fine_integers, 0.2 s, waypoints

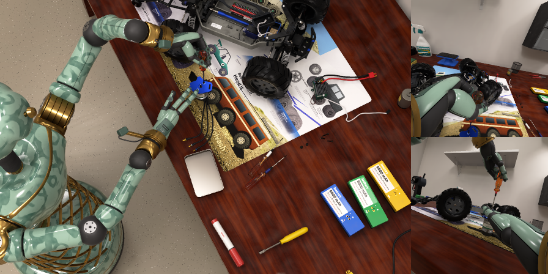R 333 321 775, -21 69 -69, 58 66 48, 25, tips 46 87 63, 22 120 81, 4 129 85. L 419 390 959, 70 -36 -61, -35 -92 15, 0, tips 13 -35 103, 15 -42 104, 6 -39 52. Camera 682 -334 2443, -13 34 -93, 95 31 -2
33330,32107,77483,-6910,-24522,-9214,2488,4629,8726,6257,2240,12045,8139,373,12901,8516,41897,39036,95866,25623,-3793,11974,0,1286,-3495,10299,1512,-4233,10401,557,-3857,5150

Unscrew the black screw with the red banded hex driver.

33275,32084,77390,-6931,-24501,-9168,2300,4640,8719,6260,2249,12051,8048,169,12536,8921,41818,38832,95828,24808,-5785,11412,0,1585,-5894,8990,1816,-2425,9389,549,-3786,5278
